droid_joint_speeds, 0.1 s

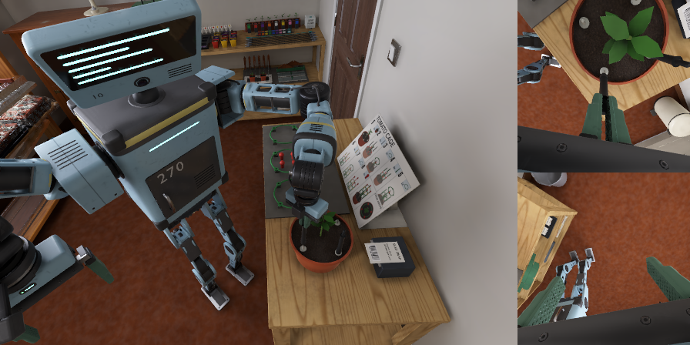R joints -8 136 29 94 134 -93 23, 383 -376 543, 0 0 -100, 0 -100 0, 110. L joints 102 30 -96 93 -86 87 -28, 473 136 280, 0 0 -100, 100 0 0, 7. Torso joints 519. Base. Camera 730 -242 973, -53 45 -72, 71 70 -9

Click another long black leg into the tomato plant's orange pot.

[0.00, 0.00, 0.00, 0.00, 0.00, 0.00, 0.00, 0.00, -0.02, 0.00, -0.01, -0.01, -0.01, -0.02, -0.01, 1.00, 0.000, 0.000, 0.000, 0.00]
